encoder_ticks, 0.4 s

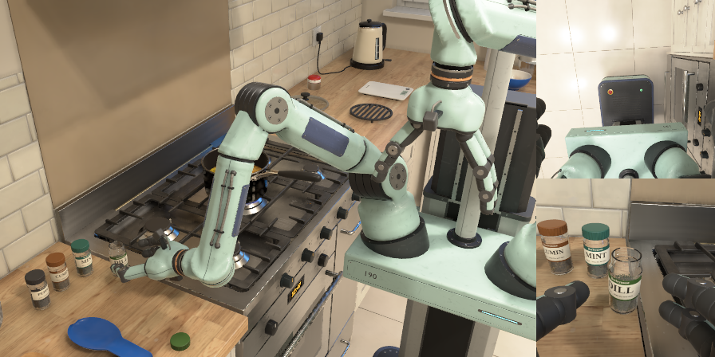R joints 17 39 -12 111 -131 87 -141, 480 -695 69, -9 -94 -34, -100 9 0, 72, tips 0 -48 177, 15 46 178, -15 46 178. L joints -49 25 -5 64 -61 132 84, 450 -16 453, 0 0 -100, 0 -100 0, 152, tips 0 92 177, 15 -91 178, -15 -91 178. Torso joints 531. Camera 1282 135 911, -76 -43 -49, -49 87 0
2242,2486,1912,3307,562,3037,439,72,0,-48,177,15,46,178,-15,46,178,1496,2333,1994,2780,1355,3549,3003,152,0,92,177,15,-91,178,-15,-91,178,531

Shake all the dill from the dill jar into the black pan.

2290,2503,1910,3269,542,2995,449,50,0,-33,175,15,34,177,-15,34,177,1495,2333,1994,2780,1354,3549,3003,152,0,92,177,15,-91,178,-15,-91,178,531
